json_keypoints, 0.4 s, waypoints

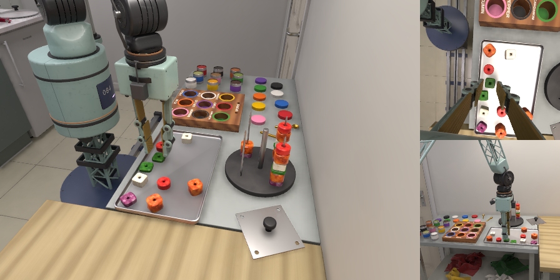R 524 -427 914, 0 0 -100, 100 -7 0, 42. Camera 768 -981 1365, -14 79 -59, 98 18 1
{"arm": {"points": [523.8, -426.2, 1034.3, 492.8, -424.3, 914.4, 554.3, -428.7, 914.3]}}

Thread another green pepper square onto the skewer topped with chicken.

{"arm": {"points": [524.4, -427.0, 1012.3, 493.4, -424.9, 892.4, 554.9, -429.8, 892.3]}}
